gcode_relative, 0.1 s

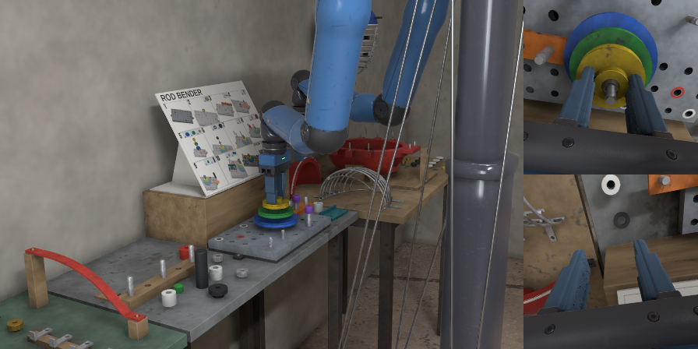R 502 -288 171, 0 0 -100, -10 99 0, 48. L 426 -29 112, 0 0 -100, -10 99 0, 35. Base. Camera -472 1233 546, 58 -78 -23, -80 -59 -2

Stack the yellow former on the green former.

T2 G91 G1 X0.0 Y0.0 Z0.0 A0.0 B0.0 C0.0 S46.9
